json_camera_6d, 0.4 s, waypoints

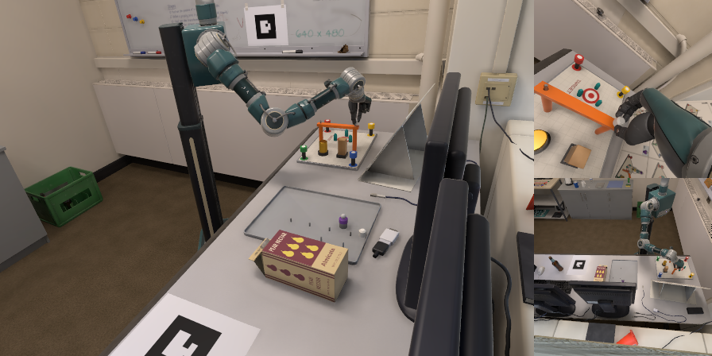R 365 -240 1434, 9 85 52, 50 -49 71, 11, tips 15 33 124, 24 60 126, 6 60 125, -10 43 56, -22 41 51. Base. Camera 1420, -10 -87 -49
{"arm": {"position": [0.365, -0.240, 1.434], "rotation": [-0.859, -0.197, 0.472, 0.504, -0.488, 0.713], "gripper": 0.011, "thumb": [0.015, 0.033, 0.124], "index": [0.024, 0.060, 0.126], "middle": [0.006, 0.060, 0.125], "ring": [-0.010, 0.043, 0.056], "little": [-0.022, 0.041, 0.051]}, "base": [0.000, 0.000, 0.000]}

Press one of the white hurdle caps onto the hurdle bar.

{"arm": {"position": [0.366, -0.237, 1.436], "rotation": [-0.859, -0.197, 0.473, 0.504, -0.488, 0.712], "gripper": 0.000, "thumb": [0.018, 0.052, 0.118], "index": [0.022, 0.048, 0.121], "middle": [0.006, 0.051, 0.122], "ring": [-0.010, 0.043, 0.056], "little": [-0.021, 0.041, 0.051]}, "base": [0.000, 0.000, 0.000]}
